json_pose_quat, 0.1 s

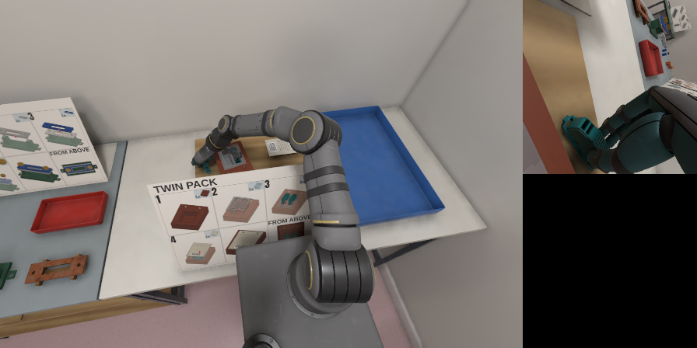R 530 276 39, 34 15 -93, -39 92 0, 13, tips 12 25 105, 17 50 107, 4 51 106. Base. Head -10 57. Camera 8 147 731, 53 -9 -84, -17 -99 0
{"arm": {"position": [0.530, 0.276, 0.039], "rotation": [0.187, -0.196, 0.962, 0.039], "gripper": 0.013, "thumb": [0.012, 0.025, 0.105], "index": [0.017, 0.050, 0.107], "middle": [0.004, 0.051, 0.106]}, "base": [0.000, 0.000, 0.000], "head": [-0.170, 1.001]}

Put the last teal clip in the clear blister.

{"arm": {"position": [0.530, 0.275, 0.038], "gripper": 0.000, "thumb": [0.013, 0.034, 0.102], "index": [0.017, 0.043, 0.104], "middle": [0.004, 0.050, 0.104]}, "head": [-0.169, 0.999]}
